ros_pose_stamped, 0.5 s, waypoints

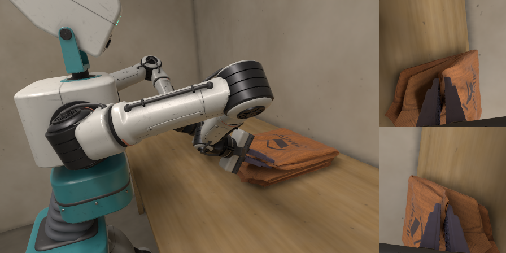R 574 -114 875, 84 0 -53, -53 0 -84, 8. L 573 103 874, 85 -1 -53, 53 0 85, 8. Base. Camera 91 -731 1284, 32 89 -32, 92 -37 -10
right_pose: {position: {x: 0.5738, y: -0.1137, z: 0.8748}, orientation: {x: -0.620, y: 0.619, z: -0.342, w: 0.340}}
right_gripper: {position: 0.0083}
left_pose: {position: {x: 0.5733, y: 0.1033, z: 0.8741}, orientation: {x: 0.620, y: 0.617, z: 0.341, w: 0.345}}
left_gripper: {position: 0.0080}
base: {forward: 0.0000, left: 0.0000, turn_left: 0.000}

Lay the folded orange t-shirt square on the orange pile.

right_pose: {position: {x: 0.5693, y: -0.1134, z: 0.8550}, orientation: {x: -0.620, y: 0.619, z: -0.342, w: 0.340}}
right_gripper: {position: 0.0052}
left_pose: {position: {x: 0.5680, y: 0.1033, z: 0.8552}, orientation: {x: 0.619, y: 0.618, z: 0.340, w: 0.345}}
left_gripper: {position: 0.0052}
